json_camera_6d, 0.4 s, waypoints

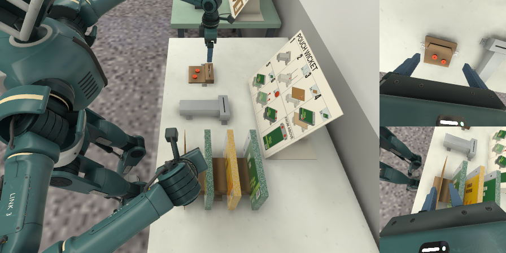R -17 89 623, 0 -7 100, 89 -46 -4, 30. L 83 -330 1011, 1 60 80, 1 80 -60, 105. Base. Camera 762, -1 -59 -80
{"right": {"position": [-0.017, 0.089, 0.623], "rotation": [-0.460, -0.886, -0.062, 0.888, -0.459, -0.035], "gripper": 0.030}, "left": {"position": [0.083, -0.330, 1.011], "rotation": [1.000, -0.013, -0.003, 0.008, 0.801, -0.598], "gripper": 0.105}, "base": [0.000, 0.000, 0.000]}

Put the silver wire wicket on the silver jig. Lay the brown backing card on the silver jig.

{"right": {"position": [-0.018, 0.120, 0.632], "rotation": [-0.004, -0.989, -0.146, 1.000, -0.003, -0.009], "gripper": 0.030}, "left": {"position": [0.097, -0.325, 1.032], "rotation": [1.000, -0.005, -0.010, -0.002, 0.802, -0.598], "gripper": 0.105}, "base": [0.000, 0.000, 0.000]}
